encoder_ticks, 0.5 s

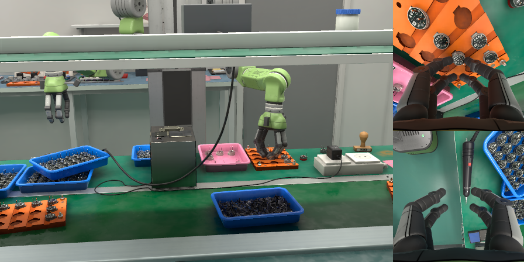R joints 35 -3 53 67 107 163 76, 433 -443 157, 0 1 -100, 100 -7 0, 47, tips 18 -31 146, 18 31 146, -18 31 146, -18 -31 146. L joints 14 10 39 45 153 108 -2, 582 291 34, 11 -10 -99, 69 72 0, 20, tips 18 18 147, 18 -18 147, -18 -10 144, -18 10 144. Torso joints 713. Base. Camera 1971 -68 525, -96 7 -27, 8 100 -1
2450,2014,2654,2812,3268,3905,2908,47,18,-31,146,18,31,146,-18,31,146,-18,-31,146,2210,2160,2493,2557,3789,3272,2025,20,18,18,147,18,-18,147,-18,-10,144,-18,10,144,713,0,0,2048

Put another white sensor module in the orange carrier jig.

2450,2013,2655,2812,3268,3905,2908,47,18,-32,147,18,32,146,-18,31,146,-18,-32,146,2211,2157,2503,2560,3783,3286,2019,5,18,11,144,18,-9,143,-18,-10,143,-18,10,143,713,0,0,2048
